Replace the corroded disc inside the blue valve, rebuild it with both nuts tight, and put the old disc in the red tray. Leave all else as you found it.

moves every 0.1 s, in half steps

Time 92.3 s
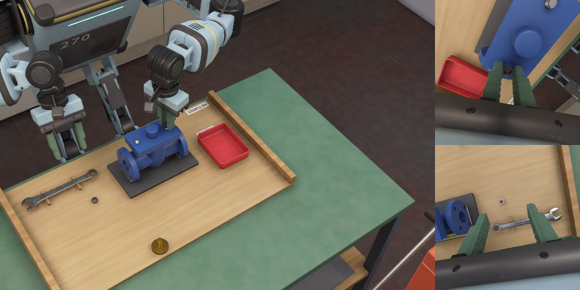C549 R429783486521592468416500445056e343752502 L485794522500600500415500552016e522755588

L500500500500390500500
L500500500500392498500
L500500500498392498500
L500500500498392500500
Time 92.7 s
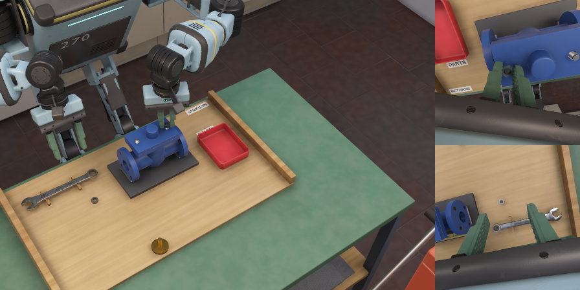C549 R429783486521592468416500445056e343752502 L485794522500600500402500482016e522755588

L500500500500392500500
L500500500500390500500e500490502
L500500500500392500500
L500500500500392498500
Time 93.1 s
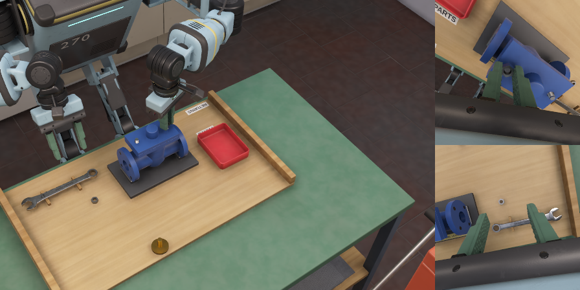C549 R429784486521592468416500445056e343752502 L485794522500600500447500415016e522754588

L500500500500392498500
L500500500498392500500
L500500500498390500500
L500500500500404500500
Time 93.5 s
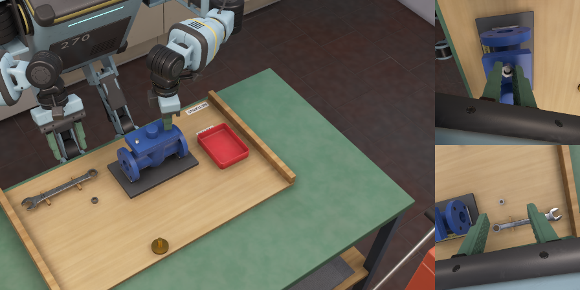C549 R429783486521592468416500445056e343752502 L485794522500600500536500407016e522753588

L500500500500430500500
L500500500500454498500
L500500500500472500500
L500500500500484500511
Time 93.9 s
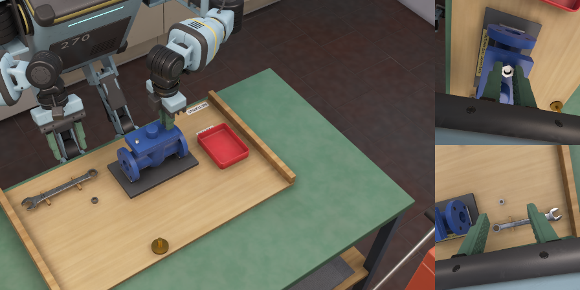C549 R429783486521592468416500445056e343752502 L485794522500600500563500422016e522752588

hold
hold
hold
L500500500500524500500
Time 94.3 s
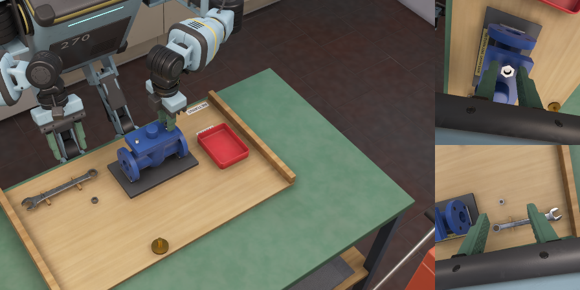C549 R429783486521592468416500445056e343752502 L485794522500600500563500422027e522752588

L500500500500568500500
L500500500500596500500
L500500500500604500500
L500500500502604500500
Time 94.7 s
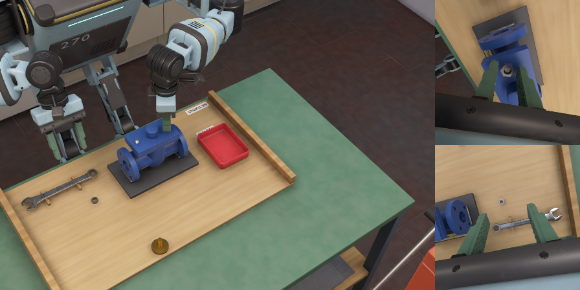C549 R429783486521592468416500445056e343752502 L485794522500600500496500400027e522753588

L500500500502604500500
L500500500500606500500
L500500500500606502500
L500500500502606502500
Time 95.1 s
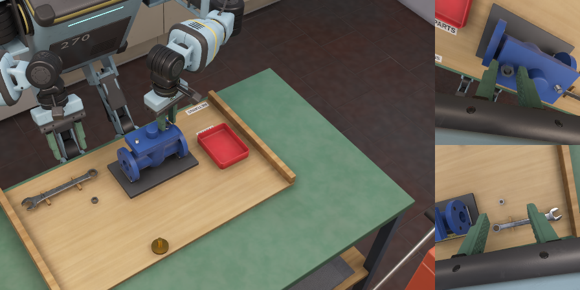C549 R429783486521592468416500445056e343752502 L485794522500600500425500434027e522754588

L500500500502606500500
L500500500500604500500
L500500500500606500500
L500500500500606500500
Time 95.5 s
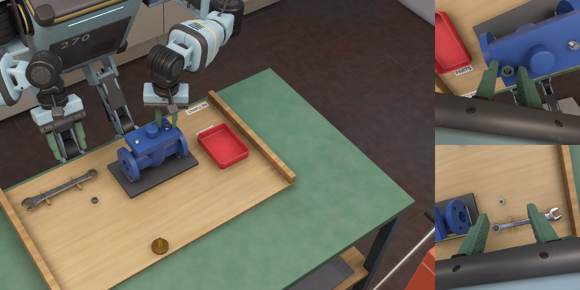C549 R429783486521592468416500445056e343752502 L485794522500600500400500508027e522755588

L500500500500606500500
L500500500502606500500
L500500500502606500500
L500500498500606502500
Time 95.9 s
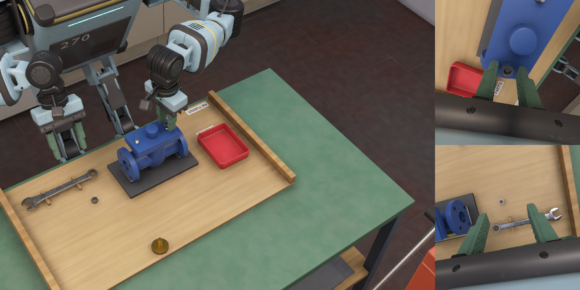C549 R429783486521592468416500445056e343752502 L485794522500600500437500578027e521755588

L500500500500606502500
L500500500502604500500
L500500500502604500500
L500500500500606500500
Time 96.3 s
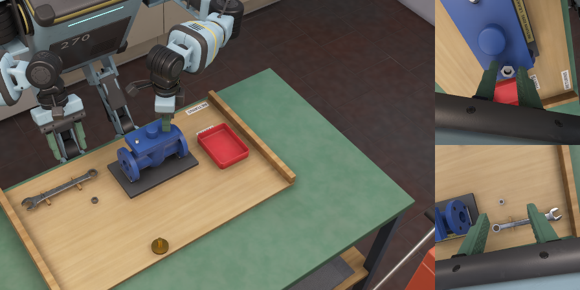C549 R429783486521592468416500445056e343752502 L485794522500600500512500599027e521756587

L500500500500606500500
L500500500502604500500
L500500500502604500500
L500500500500606500500
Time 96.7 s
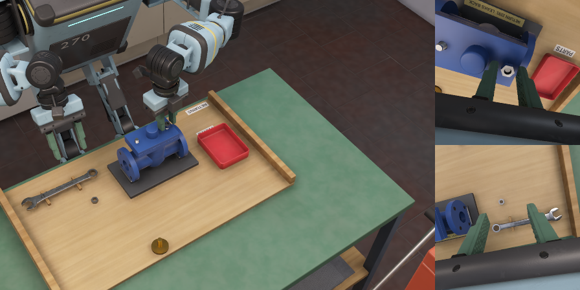C549 R429783486521592468416500445056e343752502 L485794522500600500580500560027e521756587

L500500500500606500500
L500500500502580500500
L500500500502536500500
hold
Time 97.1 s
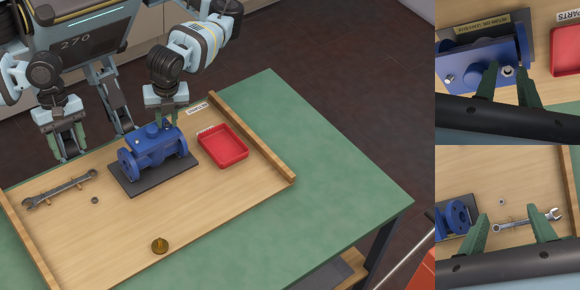C549 R429783486521592468416500445056e343752502 L485794522500600500598500518027e521757587

hold
L500500500500500500473
hold
hold
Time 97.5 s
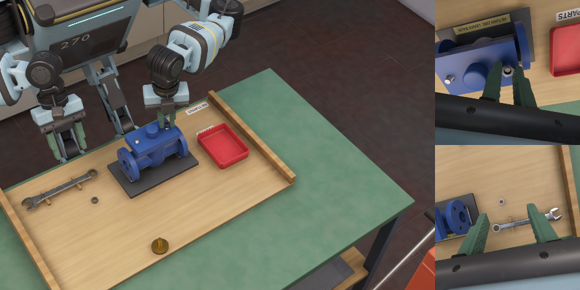C549 R429783486521592468416500445056e343752502 L485794522500600500599500517016e521757587

hold
L500500500500492500500e500492500
Re498492502 L500500500500458500500e501474504
L500500500498420500500
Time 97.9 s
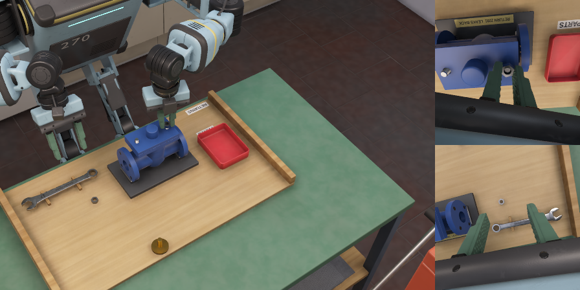C549 R429783486521592468417500445056e343751502 L485794522500600500592500539016e521754588

L500500500498402500500
L500500500500400500500
L500500500500400500500
L500500500498400500500
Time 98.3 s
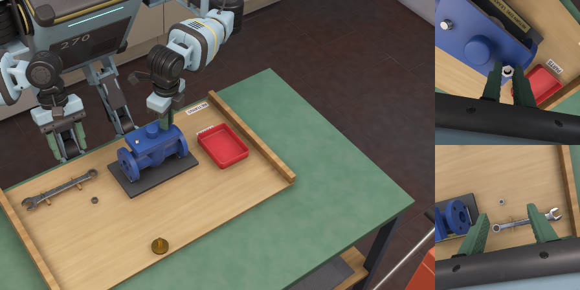C549 R429783486521592468416500445056e342751502 L485794522500600500548500588016e521753588

L500500500498400498500e500490502
L500500500500400498500
L500500500500400500500
L500500500498400500500
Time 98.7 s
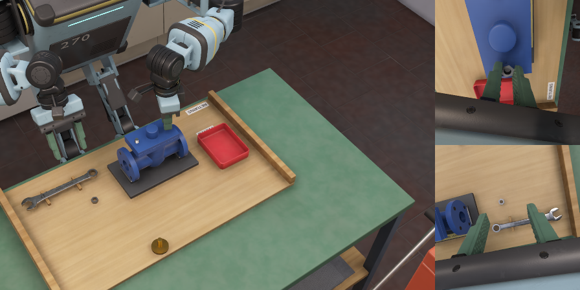C549 R429783486521592468416500445056e342751502 L485794522500600500465500594016e521751588

L500500500498398500500
L500500500498400500500
L500500500500400498500e498490500
L500500500500400498500
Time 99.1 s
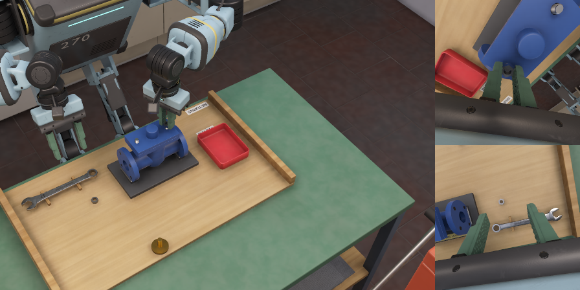C549 R429784486521592468416500445056e342751502 L485794522500600500410500543016e521750589

L500500500498400498500
L500500500498400498500
L500500500500400500500
L500500500500400500500e498490500
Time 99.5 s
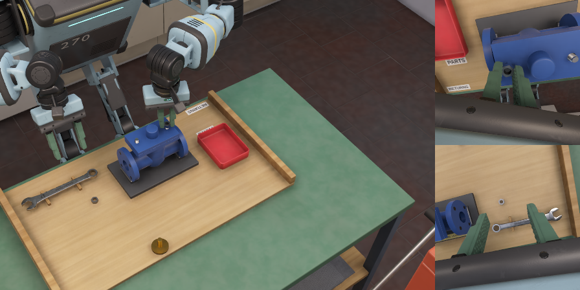C549 R429783486521592468416500445056e342751502 L484794522500600500405500468016e521749589

L500500500500400498500
L500500500498400498500
L500500500498400500500
L502500500500404500500
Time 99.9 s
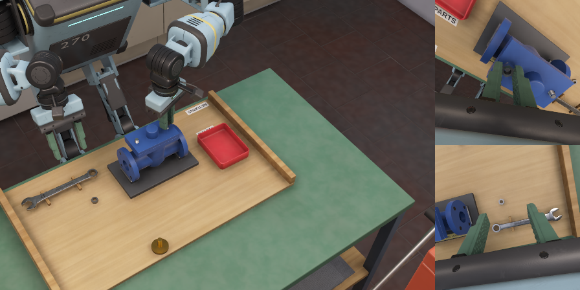C549 R429783486521592468416500445056e342751502 L484794522500600500453500412016e521747589

L502502500500422500500
L500500500500446500500e499486504
L500500500500464500500
L500500500500478500500
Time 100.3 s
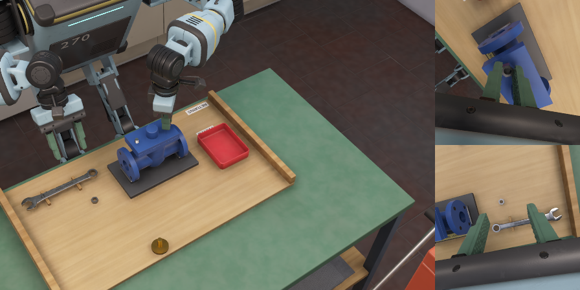C549 R429783486521592468416500445056e342751502 L484794522500600500490500401016e521745590

L500500500500490500500
L500498500
L500496500
L500496500
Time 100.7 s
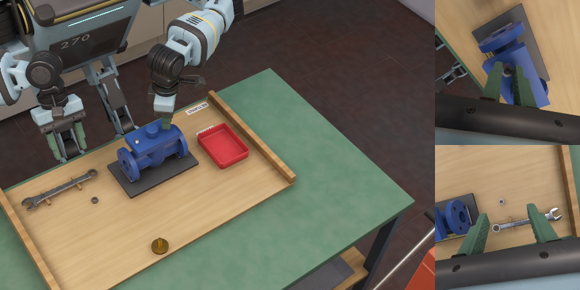C549 R429783486521592468416500445056e342751502 L484793522500600500492500400016e521744590

hold
hold
L503492504500502500500
L504484509500506500500
L508480519500512500500
